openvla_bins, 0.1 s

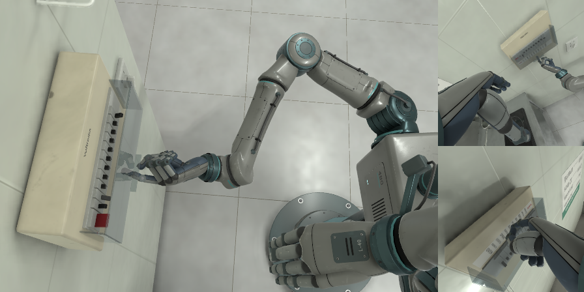R -156 4 885, -68 -68 -29, -54 72 -43, 0, tips 33 78 94, 29 110 116, 5 29 74, -8 26 69, -19 29 64. L 135 144 598, -1 34 94, 100 -5 2, 93, tips 15 10 122, 21 -103 119, 4 -105 123, -13 -106 119, -28 -102 98. Camera 2183, 1 -34 -94

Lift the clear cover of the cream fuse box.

134 127 123 128 128 128 0 128 128 128 128 128 128 128 128 128 128 128 128 128 128 128 128 128 128 128 128 128 255 128 128 128 128 128 128 128 128 128 128 128 128 128 128 128
